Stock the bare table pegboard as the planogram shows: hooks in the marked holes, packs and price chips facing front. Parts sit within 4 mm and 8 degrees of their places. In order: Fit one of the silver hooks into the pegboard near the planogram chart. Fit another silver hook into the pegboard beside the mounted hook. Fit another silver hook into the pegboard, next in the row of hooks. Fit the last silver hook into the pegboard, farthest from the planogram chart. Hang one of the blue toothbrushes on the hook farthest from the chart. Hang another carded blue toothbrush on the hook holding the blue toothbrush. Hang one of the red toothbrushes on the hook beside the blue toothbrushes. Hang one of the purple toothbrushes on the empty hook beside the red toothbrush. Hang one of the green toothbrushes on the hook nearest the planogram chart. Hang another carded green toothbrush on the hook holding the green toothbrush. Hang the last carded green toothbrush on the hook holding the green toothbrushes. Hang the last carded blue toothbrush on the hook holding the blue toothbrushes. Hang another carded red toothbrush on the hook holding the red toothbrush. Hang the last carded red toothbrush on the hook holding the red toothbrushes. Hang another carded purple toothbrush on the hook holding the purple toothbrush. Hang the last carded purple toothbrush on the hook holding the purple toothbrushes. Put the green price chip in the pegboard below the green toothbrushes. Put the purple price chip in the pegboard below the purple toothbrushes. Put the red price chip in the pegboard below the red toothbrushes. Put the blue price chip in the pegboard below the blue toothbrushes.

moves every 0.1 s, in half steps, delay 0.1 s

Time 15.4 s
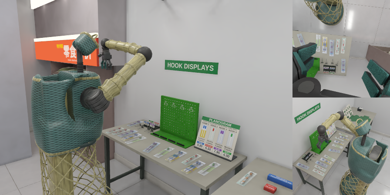C513 R410551745501600501452499588112e495514664

R527532520506530499500e514510497
R532536521506532499500e517514497
R537538524506536499500e518514495
R543544526506540499500e518514495
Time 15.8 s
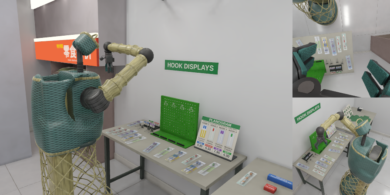C513 R417559750503600504475496597112e499517663

R546548528508544498500e519516493
R549554528508546498500e522518493
R550556526508546498500e522518493
R554560527510550499500e523520491
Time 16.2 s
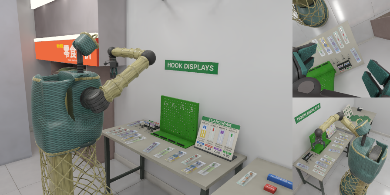C513 R427571756506599508509491599112e503521662

R557564526510552499500e524522489
R561566524510552499500e525522491
R563568520512552501500e527522489
R563574518512554501500e528524487
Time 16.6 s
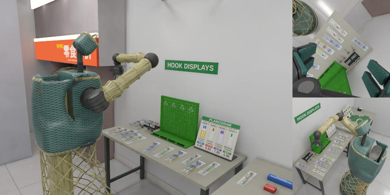C513 R439583761510599512543485589112e507525660

R564576516513554502500e525524488
R565576514513556502500e525526488
R565576510512556503500e526526486
R563578506512554503500e526526486
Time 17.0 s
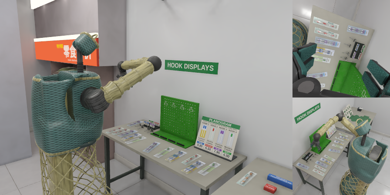C513 R455603765515598516579478557112e514532657

R564580502515552503500e526528486
R562580498515552503500
R561580495514550504500
R558580493513548506500
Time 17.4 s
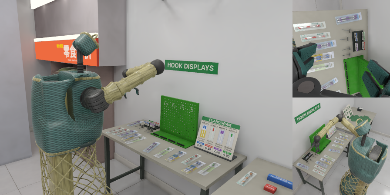C513 R467618765519596519594476524112e519537655

R555578489513548506500
R552576487514546504500e519522486
R547574483513542506500e516520487
R544570481511540505500e517520485
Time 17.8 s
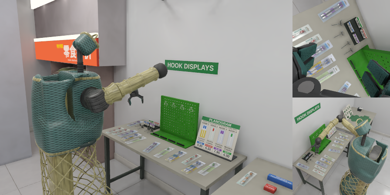C513 R479636762522595522597480488112e524543652

R542568480511540505500e518524488
R538564479510536507500e516522487
R534562477510534507500e516522487
R530558477508532506500e514518486
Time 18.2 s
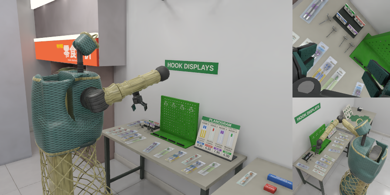C513 R488651758524595522590487459112e527548649

R527552477508528506500e512518489
R523550479508526506500e512518489
R520544480507524504500e511516491
R518538481507520504500e508514491
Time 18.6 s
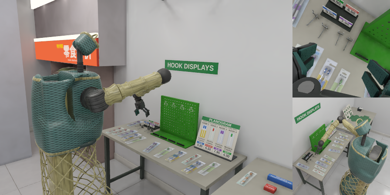C513 R494663752525594523578495438112e531553646

R514532483505516503500e508512491
R510526485502514504500e506510494
R508522488502512504500e503504495
R507518490503508502500
